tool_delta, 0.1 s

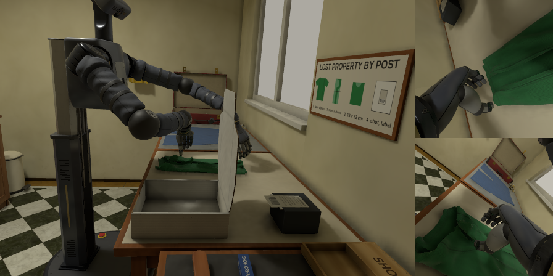R -108 361 1244, 0 98 17, -2 -17 98, 52, tips 15 13 124, 21 80 125, 4 80 125, -13 81 122, -28 82 110. L 171 369 1270, 21 91 37, -32 -29 90, 50, tips 14 -14 124, 21 -79 125, 4 -79 126, -12 -79 122, -28 -81 109. Base. Camera 442, 1 23 97, 100 -5 0

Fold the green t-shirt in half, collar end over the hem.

R500502488500500500499t500500500i500500500m500500500r500500500l500500500 L495504490500500500499t500500500i500500500m500500500r500500500l500500500 B500500500
